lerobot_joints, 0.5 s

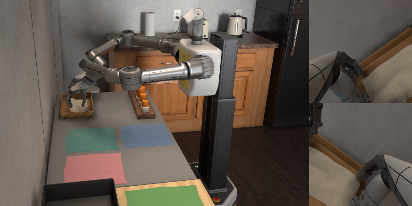R joints 76 62 -79 92 -129 50 -117, 733 -244 56, 16 0 -99, 99 0 16, 50, tips 13 18 135, 25 84 136, 6 84 136, -11 84 131. L joints 83 26 -71 69 -129 70 -115, 744 -40 66, 3 0 -100, -100 0 -3, 50, tips 13 -18 134, 24 -83 135, 6 -84 135, -11 -84 131. Torso joints 635. Base. Camera 728 1896 853, -21 -90 -38, -98 21 3
{"right_j1.pos": 75.5, "right_j2.pos": 62.3, "right_j3.pos": -78.9, "right_j4.pos": 91.6, "right_j5.pos": -129.0, "right_j6.pos": 50.0, "right_j7.pos": -116.9, "right_grip.pos": 48, "right_thumb_x.pos": 13.1, "right_thumb_y.pos": 17.5, "right_thumb_z.pos": 134.6, "right_index_x.pos": 24.8, "right_index_y.pos": 84.0, "right_index_z.pos": 135.6, "right_middle_x.pos": 6.3, "right_middle_y.pos": 83.5, "right_middle_z.pos": 135.5, "right_ring_x.pos": -11.4, "right_ring_y.pos": 83.9, "right_ring_z.pos": 131.2, "left_j1.pos": 82.8, "left_j2.pos": 25.7, "left_j3.pos": -70.9, "left_j4.pos": 69.1, "left_j5.pos": -129.1, "left_j6.pos": 70.4, "left_j7.pos": -114.9, "left_grip.pos": 48, "left_thumb_x.pos": 13.2, "left_thumb_y.pos": -17.5, "left_thumb_z.pos": 134.0, "left_index_x.pos": 24.5, "left_index_y.pos": -83.3, "left_index_z.pos": 135.4, "left_middle_x.pos": 6.3, "left_middle_y.pos": -83.8, "left_middle_z.pos": 135.3, "left_ring_x.pos": -11.2, "left_ring_y.pos": -84.2, "left_ring_z.pos": 131.3, "t1.pos": 635.2, "forward.pos": 0.0, "left.pos": 0.0, "turn_left.pos": 0.0}

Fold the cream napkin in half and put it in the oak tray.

{"right_j1.pos": 78.8, "right_j2.pos": 59.1, "right_j3.pos": -81.2, "right_j4.pos": 82.1, "right_j5.pos": -117.0, "right_j6.pos": 49.7, "right_j7.pos": -127.4, "right_grip.pos": 48, "right_thumb_x.pos": 13.0, "right_thumb_y.pos": 17.1, "right_thumb_z.pos": 134.6, "right_index_x.pos": 24.8, "right_index_y.pos": 84.8, "right_index_z.pos": 135.4, "right_middle_x.pos": 6.3, "right_middle_y.pos": 84.2, "right_middle_z.pos": 134.9, "right_ring_x.pos": -11.4, "right_ring_y.pos": 84.0, "right_ring_z.pos": 131.3, "left_j1.pos": 83.0, "left_j2.pos": 25.8, "left_j3.pos": -70.8, "left_j4.pos": 69.2, "left_j5.pos": -128.9, "left_j6.pos": 70.6, "left_j7.pos": -115.0, "left_grip.pos": 48, "left_thumb_x.pos": 13.2, "left_thumb_y.pos": -17.0, "left_thumb_z.pos": 134.0, "left_index_x.pos": 24.5, "left_index_y.pos": -83.5, "left_index_z.pos": 135.4, "left_middle_x.pos": 6.2, "left_middle_y.pos": -83.3, "left_middle_z.pos": 135.7, "left_ring_x.pos": -11.2, "left_ring_y.pos": -83.9, "left_ring_z.pos": 131.3, "t1.pos": 632.6, "forward.pos": 0.0, "left.pos": -0.1, "turn_left.pos": 0.0}
